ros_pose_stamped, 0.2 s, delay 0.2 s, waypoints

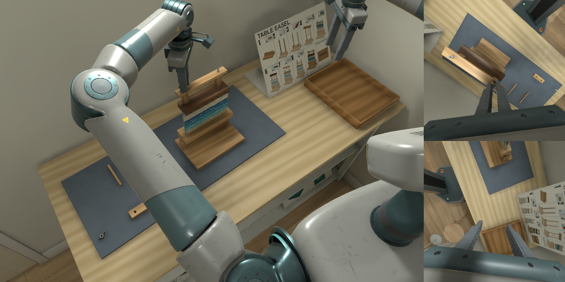R 633 -365 390, -1 0 -100, 97 -25 -1, 69. L 704 147 346, 1 0 -100, -86 52 -1, 12. Base. Camera 11 326 1061, 53 -21 -82, -37 -93 -1
right_pose: {position: {x: 0.6333, y: -0.3651, z: 0.3900}, orientation: {x: -0.792, y: -0.611, z: 0.002, w: 0.002}}
right_gripper: {position: 0.0687}
left_pose: {position: {x: 0.7041, y: 0.1469, z: 0.3461}, orientation: {x: -0.491, y: 0.871, z: -0.002, w: 0.005}}
left_gripper: {position: 0.0124}
base: {forward: 0.0000, left: 0.0000, turn_left: 0.000}

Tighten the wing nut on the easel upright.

right_pose: {position: {x: 0.6331, y: -0.3658, z: 0.3900}, orientation: {x: -0.792, y: -0.611, z: 0.001, w: 0.005}}
left_pose: {position: {x: 0.7076, y: 0.1481, z: 0.3452}, orientation: {x: -0.108, y: 0.994, z: 0.003, w: 0.007}}
left_gripper: {position: 0.0011}
base: {forward: -0.0001, left: -0.0004, turn_left: -0.001}
